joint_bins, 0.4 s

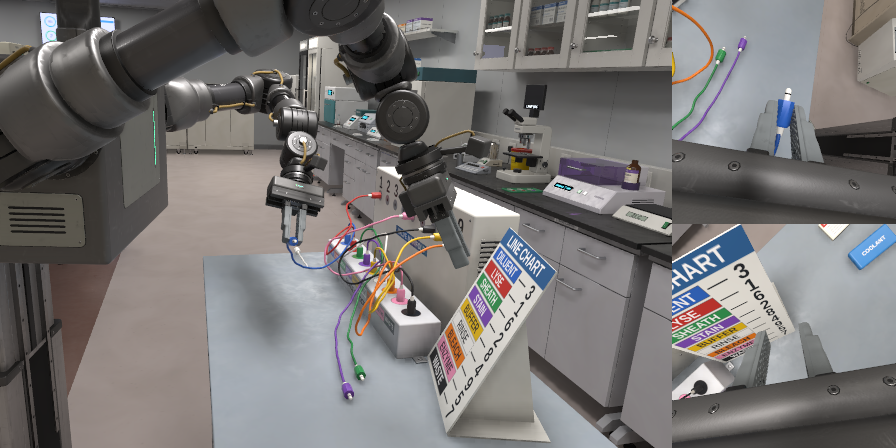R joints 121 14 -120 101 -70 -2 13, 614 -174 292, 44 -16 -88, -34 -94 0, 32. L joints 102 53 -115 135 -29 6 -84, 378 127 223, -4 -72 -69, -95 -18 25, 15. Torso joints 813. Base. Camera 373 -883 519, 8 96 -25, 100 -8 5

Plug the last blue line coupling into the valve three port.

128 128 128 128 128 128 128 75 162 146 135 109 94 154 176 1 128 128 128 128
